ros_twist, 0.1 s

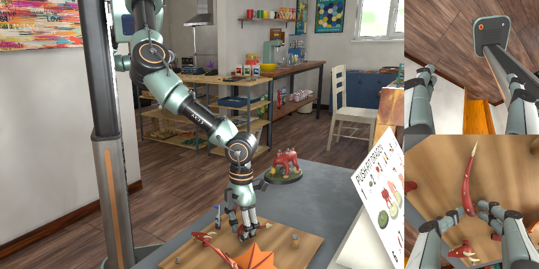R 243 -625 825, -1 0 -100, 31 -95 0, 23, tips 0 -21 145, 12 20 147, -12 20 147. L 134 248 1007, -23 -1 -97, -15 -99 5, 126, tips 0 75 145, 12 -74 147, -12 -74 147. Base. Camera -5 -1337 1323, 20 94 -29, 97 -22 -3

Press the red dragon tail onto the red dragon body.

right_twist: {linear: {x: 0.000, y: 0.000, z: 0.000}, angular: {x: 0.00, y: 0.00, z: 0.00}}
right_gripper: {position: 0.014}
right_thumb: {thumb_x: 0.000, thumb_y: 0.026, thumb_z: 0.000}
right_index: {index_x: 0.000, index_y: -0.026, index_z: -0.001}
right_middle: {middle_x: 0.000, middle_y: -0.026, middle_z: 0.000}
left_twist: {linear: {x: 0.000, y: 0.000, z: 0.000}, angular: {x: 0.00, y: 0.00, z: 0.00}}
left_gripper: {position: 0.126}
left_thumb: {thumb_x: 0.000, thumb_y: 0.000, thumb_z: 0.000}
left_index: {index_x: 0.000, index_y: 0.000, index_z: 0.000}
left_middle: {middle_x: 0.000, middle_y: 0.000, middle_z: 0.000}
cmd_vel: {linear: {x: 0.000, y: 0.000}, angular: {z: 0.00}}
